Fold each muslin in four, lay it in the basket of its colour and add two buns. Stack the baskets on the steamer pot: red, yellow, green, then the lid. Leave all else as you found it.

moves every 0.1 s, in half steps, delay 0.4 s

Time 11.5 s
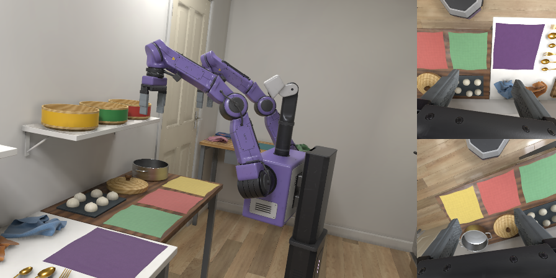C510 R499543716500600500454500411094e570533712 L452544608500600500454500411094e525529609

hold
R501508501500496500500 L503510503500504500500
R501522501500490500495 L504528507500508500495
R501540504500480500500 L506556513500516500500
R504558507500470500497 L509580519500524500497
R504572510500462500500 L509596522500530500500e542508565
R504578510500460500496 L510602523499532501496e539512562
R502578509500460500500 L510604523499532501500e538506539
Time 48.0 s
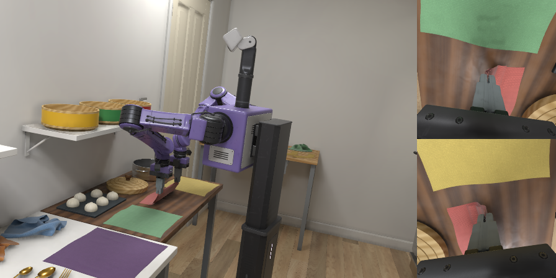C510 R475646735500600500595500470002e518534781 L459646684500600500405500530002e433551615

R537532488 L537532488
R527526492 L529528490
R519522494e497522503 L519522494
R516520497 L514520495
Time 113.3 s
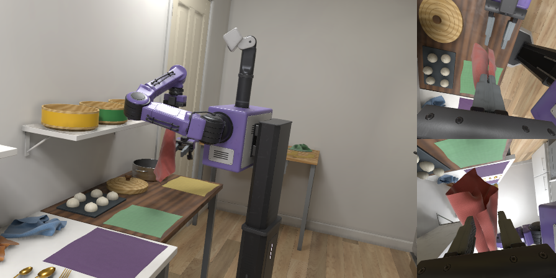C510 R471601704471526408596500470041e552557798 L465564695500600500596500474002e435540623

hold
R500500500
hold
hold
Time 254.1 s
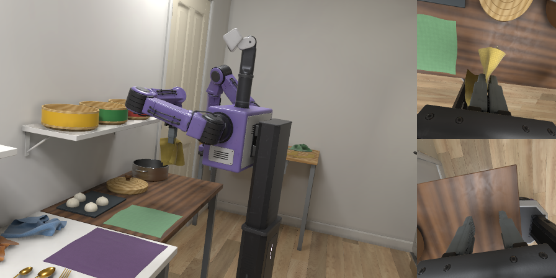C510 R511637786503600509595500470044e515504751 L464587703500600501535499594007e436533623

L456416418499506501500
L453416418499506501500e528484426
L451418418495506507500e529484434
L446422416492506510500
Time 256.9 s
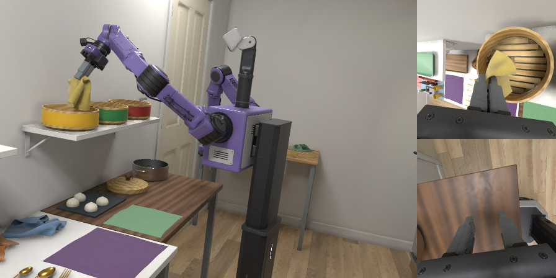C510 R511637786503600509595500470044e515503751 L375522623456582463537554576007e452513589

L450502429484496515500
L453502429485496513500
L461504441488496511500e495520488
L470502454491498508500e495518491
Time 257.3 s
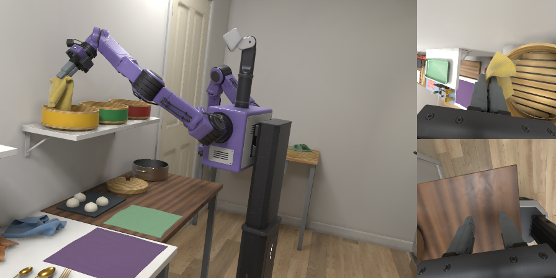C510 R510637786503600509595500470044e515503751 L363522613450574454529564571007e449517590

L483500475494498505500
L493498490
L499498499
hold
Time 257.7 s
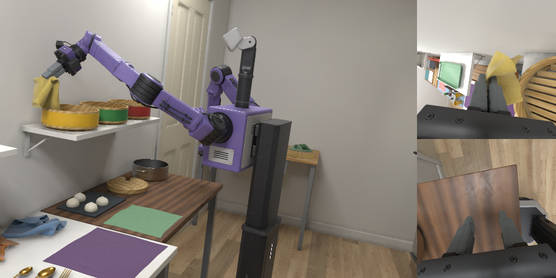C510 R510637786503600509595500470044e515503751 L355523601446565447523572566007e448521587

hold
hold
hold
hold
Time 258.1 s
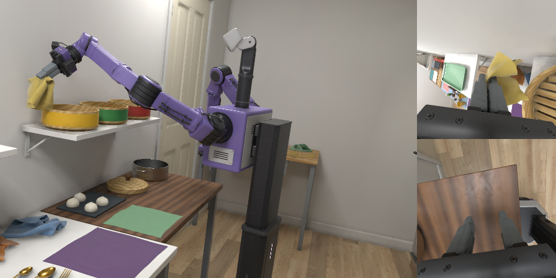C510 R510637786503600509595500470044e515504751 L352523598445563445520574564007e448522587

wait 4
L500494500
L499488499501500501500
L499478496
L496472493503500503500
L492476485501500504500
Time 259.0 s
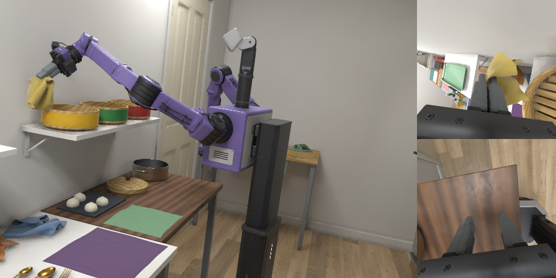C510 R511637786503600509595500470044e515504751 L352523598445563445520574564007e448522587

L487486479501500504500
L487496479
L488502481501500501500
hold
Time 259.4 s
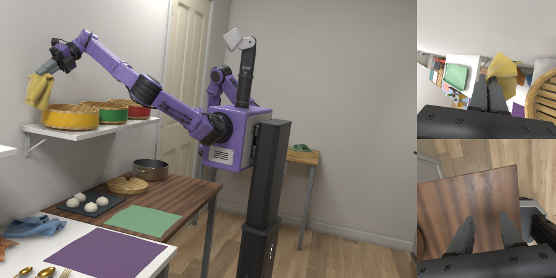C510 R511637786503600509595500470044e515504751 L352519597444563445520574565007e448521588

hold
hold
L500498500
hold
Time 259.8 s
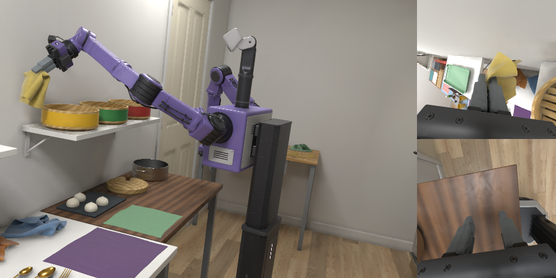C510 R510637786503600509595500470044e515504751 L350518594443562446518574565007e448521588

hold
hold
hold
hold
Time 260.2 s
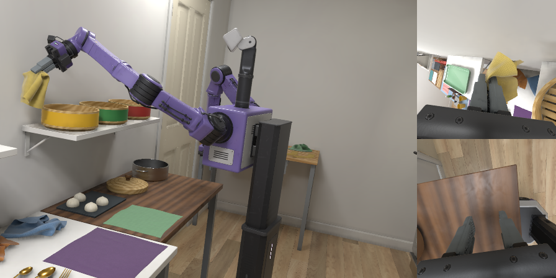C510 R511637786503600509595500470044e515504751 L350518594443562446518574565007e448521588

hold
hold
L501512501
L503524503499500501500
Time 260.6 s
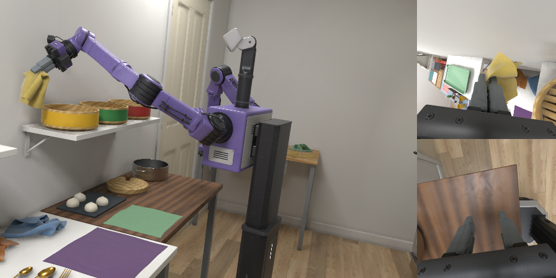C510 R510637786503600509595500470044e515504751 L349518593443562446518574565007e448521588

L504544504
L504554504496500501500
L505562506e499528474
L508564512496498498500
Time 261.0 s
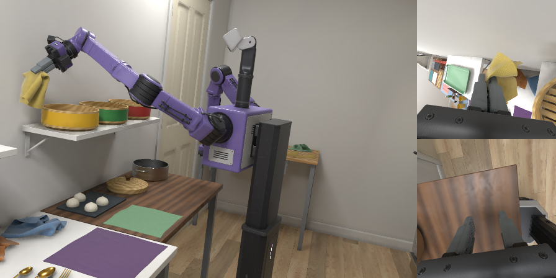C510 R511637786503600509595500470044e515504751 L350519594443562446518574565007e448521588

L512558519496498498500
L516550524495498497500
L521538529495500494500
L522530534496500493500
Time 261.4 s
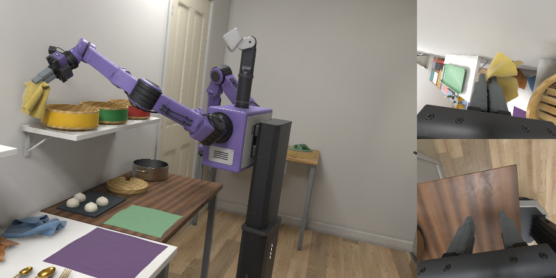C510 R511637786503600509595500470044e515504751 L350529595443560445518575564007e448524584

L525526537496500493500
L525524537496500493500
L525522537495500491500
L525522537496500490500
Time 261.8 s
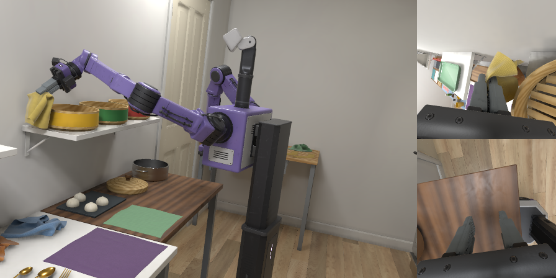C510 R510637786503600509595500470044e515504751 L353537599444560442519577561007e448527582

L524520535499500490500e494498514
L525518537501500489500e494498514
L524518535502502487500
L524518535502502487500
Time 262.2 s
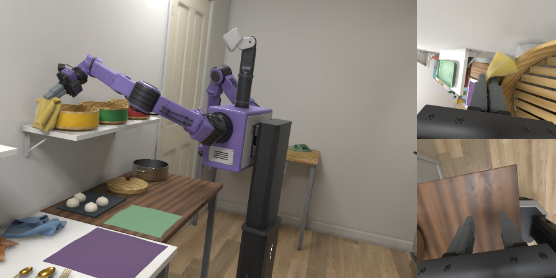C510 R511637786503600509595500470044e515504751 L357542605447561441522577559007e448527583

L520516528501500489500
L516510524500500492500
L509506513
hold
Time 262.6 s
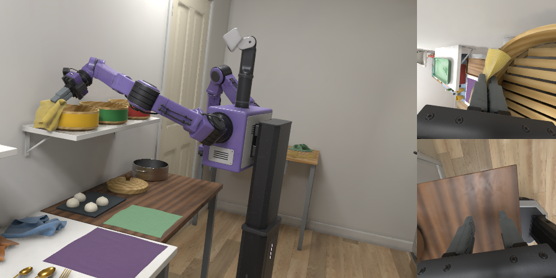C510 R511637786503600509595500470044e515503751 L361545612451564441528576559007e447526585

hold
hold
hold
hold
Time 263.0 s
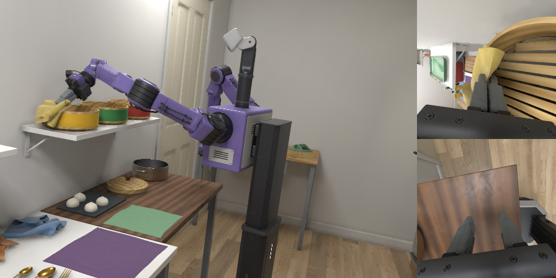C510 R511637786503600509595500470044e515503751 L364547615454567441532574559007e446525587

hold
hold
hold
L505502506503500497500
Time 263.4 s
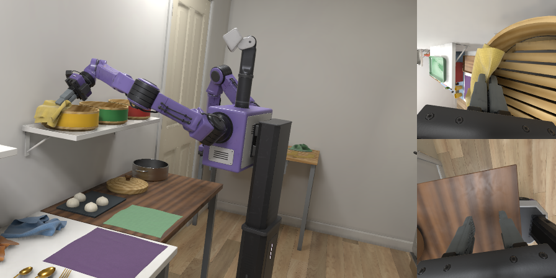C510 R511637786503600509595500470044e515503751 L364547615454567441532574559007e446525587

L509506513504500496500
L516512524506500492500
L518518529508502490500
L522520534509502489500
L522520534511502488500
L524520532511500488500
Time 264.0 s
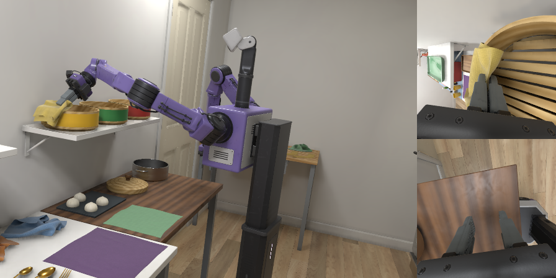C510 R511637786503600509595500470044e515503751 L365548617455569443533572561007e446524588

L522522534512500486500
L522524534514500485500
L522524534517500482500e495506507
L524526532517500482500
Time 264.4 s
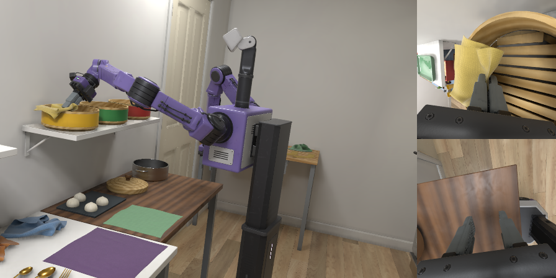C510 R511637786503600509595500470044e515503751 L368551622459574447538567564007e446523589

L522526531517500482500
L518522526514500485500
L513516521512500489500
L509510513507500493500
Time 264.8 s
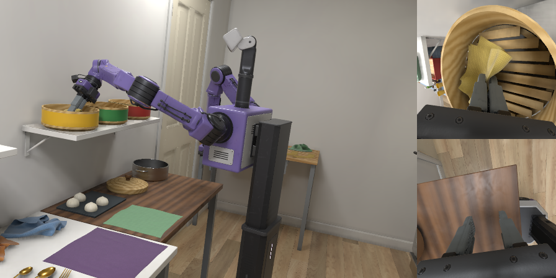C510 R511637786503600509595500470044e515504751 L372555628466582454544557569007e445523591

hold
hold
L500500500
hold
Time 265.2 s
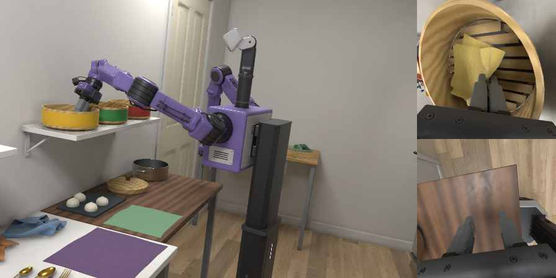C510 R511637786503600509595500470044e515504751 L375559633473588460548548573007e445524592

L500498500
L497490497501500501500
L496480493504500502500
L493464490507502502500
L492454485508502503500
L491446484510500505500
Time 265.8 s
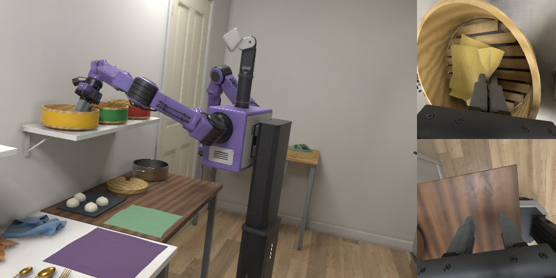C510 R511637786503600509595500470044e515504751 L376559633474588461549547574007e445524592

L491444484510500505500
L491442487510500505500
L492442488511500503500
L493438490518502502500
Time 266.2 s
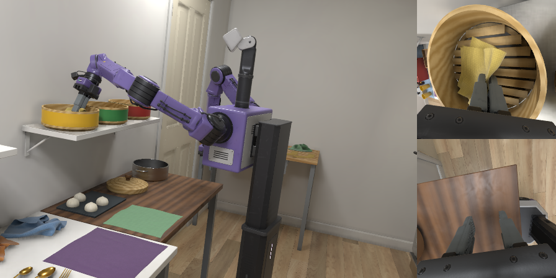C510 R510637786503600509595500470044e515504751 L374553631472590465548544575007e446523591

L496430493525504501500
L499424496531506499500e506492497
L501422501536506498500
L503424506537506496500
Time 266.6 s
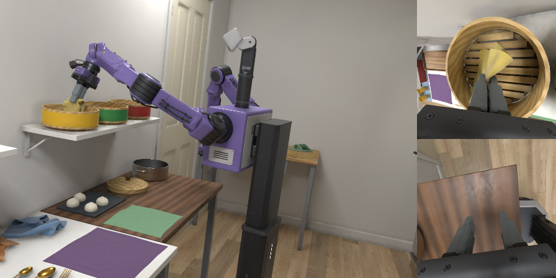C510 R511637786503600509595500470044e515504751 L373543629470591471547540578007e447520590

L504426513537506496500
L505438520537502493500
L506456527537496493500
L504472531537490491500
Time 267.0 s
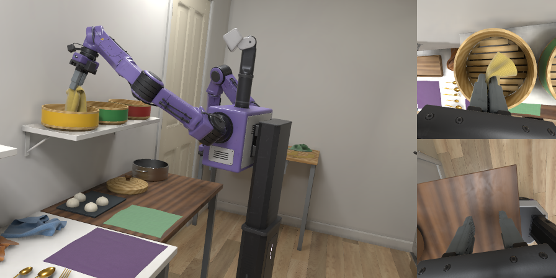C510 R511637786503600509595500470044e515503751 L373529628471595493551522583007e449517590

L504482531536488489500
L504488534536486486500
L505492539536486486500
L505494541536484486500
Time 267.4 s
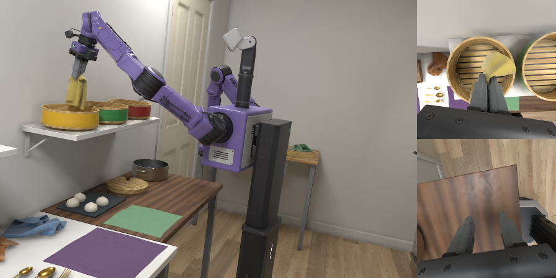C510 R511637786503600509595500470044e515504751 L373520632474596512551503586007e449515593

L506496543535484488500
L505498541535484488500
L506498543536486486500
L506498548537492488500
